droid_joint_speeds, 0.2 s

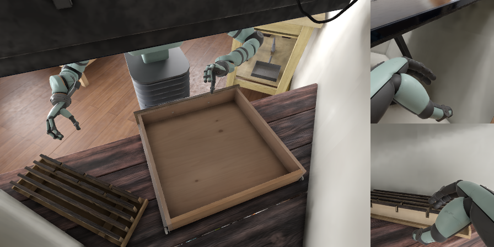R joints -9 37 24 133 39 -53 85, 457 -412 922, 72 35 -60, 62 -70 35, 52, tips 13 7 105, 18 71 106, 3 72 105. L joints 32 59 -39 129 102 28 -79, 493 97 999, 81 -52 -27, -7 37 -93, 52, tips 13 -6 105, 18 -71 106, 4 -72 105. Torso joints 189. Base. Camera 996 -155 1452, -62 19 -76, 33 94 -3

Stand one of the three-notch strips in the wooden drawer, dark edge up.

[0.58, 0.36, -0.30, -0.05, 0.10, -1.20, 0.39, 0.61, 0.000, 0.037, 0.000, 0.000, -0.033, 0.000, 0.000, -0.035, 0.000, 0.51, 0.00, 0.00, -0.53, 0.27, -0.70, 0.94, 0.45, 0.002, -0.036, -0.005, 0.000, 0.008, -0.003, 0.000, -0.011, 0.000, 0.000, 0.000, 0.000, 0.00]
